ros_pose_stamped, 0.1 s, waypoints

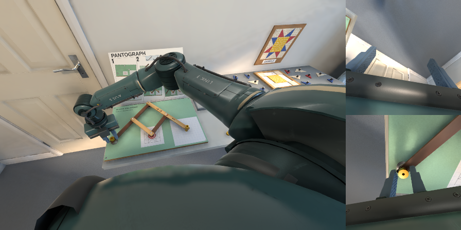R 486 26 48, 0 0 -100, -9 -100 0, 28. L 415 379 330, 0 0 -100, 0 100 0, 110. Base. Head -35 49. Camera 94 -44 533, 54 -37 -75, -57 -82 0
right_pose: {position: {x: 0.4856, y: 0.0265, z: 0.0482}, orientation: {x: 0.999, y: -0.043, z: 0.000, w: 0.001}}
right_gripper: {position: 0.0276}
left_pose: {position: {x: 0.4150, y: 0.3789, z: 0.3295}, orientation: {x: -0.001, y: 1.000, z: 0.001, w: 0.002}}
left_gripper: {position: 0.1100}
base: {forward: 0.0000, left: 0.0000, turn_left: 0.000}
head: {pan: -0.604, tilt: 0.851}

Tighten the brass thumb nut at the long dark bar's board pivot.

right_pose: {position: {x: 0.4854, y: 0.0264, z: 0.0482}, orientation: {x: 0.979, y: 0.205, z: 0.001, w: 0.001}}
left_pose: {position: {x: 0.4149, y: 0.3789, z: 0.3299}, orientation: {x: -0.001, y: 1.000, z: 0.000, w: 0.000}}
base: {forward: -0.0006, left: -0.0003, turn_left: 0.000}
